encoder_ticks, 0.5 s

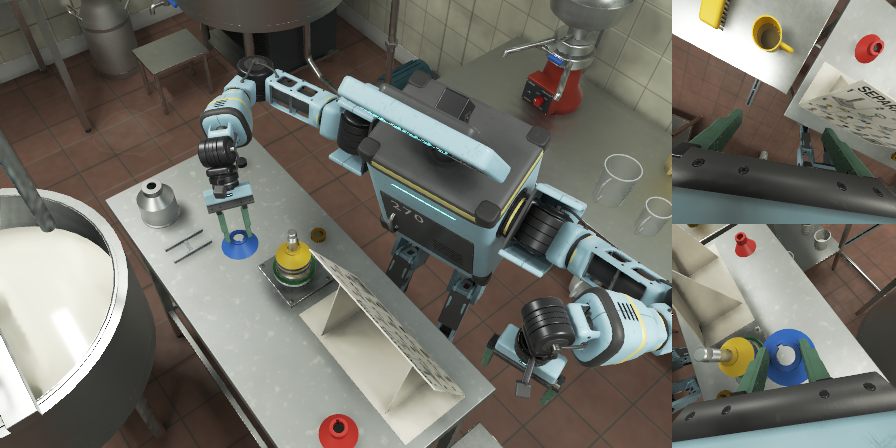R joints 121 94 -96 125 -71 63 -28, 394 -352 207, 32 49 -81, 83 -56 -1, 42. L joints 151 68 -105 113 114 -106 46, 380 360 333, 0 0 -100, 0 -100 0, 110. Torso joints 467. Base. Camera 959 370 1411, -49 -36 -79, -61 79 1
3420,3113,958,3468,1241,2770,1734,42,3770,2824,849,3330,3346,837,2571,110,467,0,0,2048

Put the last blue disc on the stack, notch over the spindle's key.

3463,3016,959,3369,1436,2961,1368,30,3764,2824,846,3331,3344,841,2570,110,469,0,0,2048
